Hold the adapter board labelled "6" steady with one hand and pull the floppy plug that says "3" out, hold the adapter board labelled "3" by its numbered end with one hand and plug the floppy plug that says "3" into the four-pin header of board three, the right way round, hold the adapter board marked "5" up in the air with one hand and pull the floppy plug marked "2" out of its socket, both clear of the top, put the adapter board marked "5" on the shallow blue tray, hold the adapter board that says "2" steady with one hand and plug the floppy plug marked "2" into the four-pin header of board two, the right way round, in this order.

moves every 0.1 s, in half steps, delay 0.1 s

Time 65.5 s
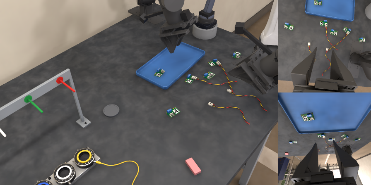C543 R522640447538591482547498588047 L565636410460584536571503570045

hold
hold
hold
hold
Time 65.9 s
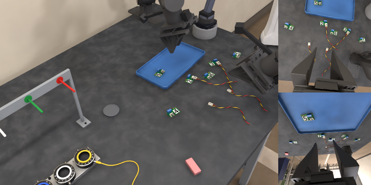C543 R522640447538591482547498588047 L565636410460584536571503570045

hold
hold
hold
hold
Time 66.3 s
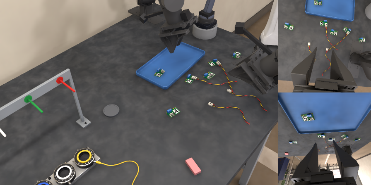C543 R522640447538591482547498588047 L565636410460584536571503570045

done
